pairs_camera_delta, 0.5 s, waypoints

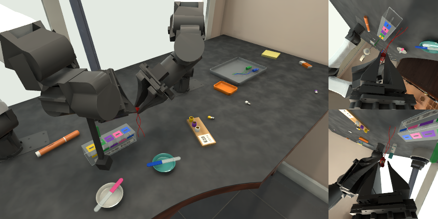R -85 6 500, 39 -10 91, -85 33 40, 23. L -64 -3 532, -73 67 8, 65 73 -23, 13. Camera 447, 0 -79 -61

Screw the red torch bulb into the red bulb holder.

R: position x=+1 y=-1 z=-1 rotation rx=-0.7 ry=+0.5 rz=-2.0 grip=-19 | L: position x=+0 y=+0 z=+0 rotation rx=+0.1 ry=+0.0 rz=+0.0 grip=-10
